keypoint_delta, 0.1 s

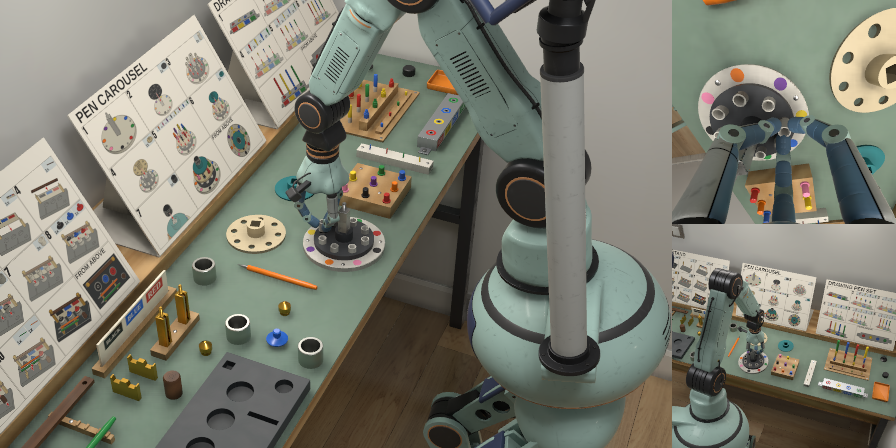R -24 1142 1482, 0 100 0, -42 0 91, 10, tips 0 -12 146, 12 7 146, -11 6 146. Base. Camera 1187, 0 61 79, 100 0 0

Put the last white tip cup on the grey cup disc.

R501502500496499509505499491t500509496i490493494m510496494 B500500500
